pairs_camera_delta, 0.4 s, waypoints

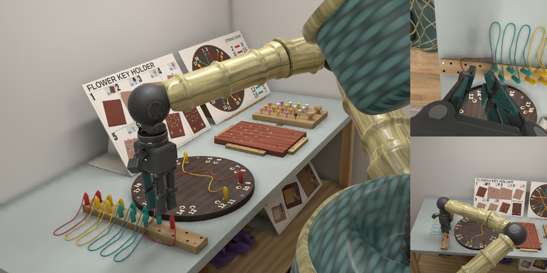R -99 146 1032, 7 91 40, -70 -24 67, 23. Camera 618, -6 -92 -39

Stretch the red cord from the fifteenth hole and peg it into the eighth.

position x=+6 y=+10 z=-13 rotation rx=-0.5 ry=+0.1 rz=-0.2
